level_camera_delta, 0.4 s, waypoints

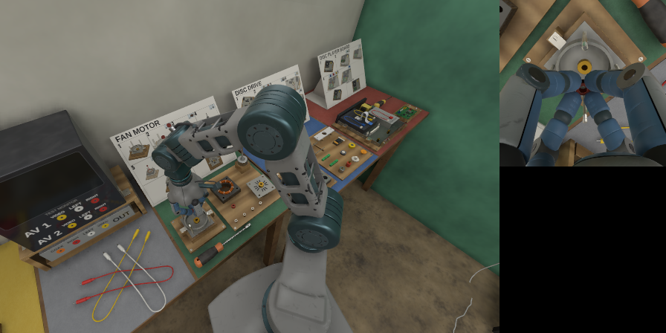R -186 641 383, 1 100 0, -78 1 -63, 12, tips 0 -15 158, 16 0 157, 0 16 158, -15 0 158. Base. Camera 1563, 0 75 66, 100 0 0

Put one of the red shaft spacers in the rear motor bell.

R497511498500499501497t500502500i499500499m500498500r502500499 B500500500
